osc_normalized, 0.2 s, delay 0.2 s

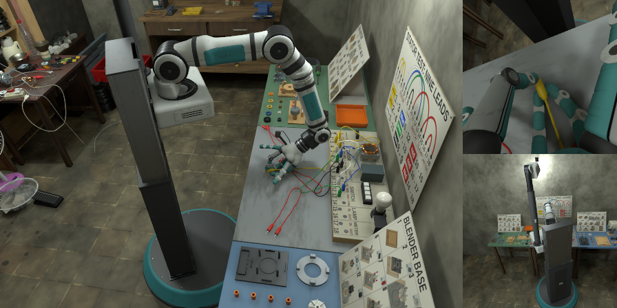R 367 -132 24, -78 8 -62, 61 -8 -79, 17, tips 0 -17 147, 112 -36 129, 11 12 146, -11 13 147, -112 -36 129. Base. Camera -13 -1097 1017, 17 74 -66, 96 -28 -7

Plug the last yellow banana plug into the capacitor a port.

[0.000, 0.000, 0.000, 0.000, 0.000, 0.000, 1.00, 0.000, 0.050, -0.034, -0.017, 0.006, 0.011, -0.024, -0.038, -0.030, 0.032, -0.039, -0.034, 0.025, 0.007, 0.022, 0.000, 0.000, 0.000]
